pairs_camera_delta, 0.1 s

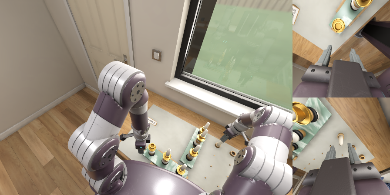R 523 269 786, 0 68 74, 93 -26 24, 41. L -26 270 672, -1 68 74, -6 74 -68, 60. Base. Camera 897, 0 -68 -74

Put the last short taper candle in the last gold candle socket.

R: position x=+0 y=+4 z=+4 | L: position x=+0 y=+0 z=+0
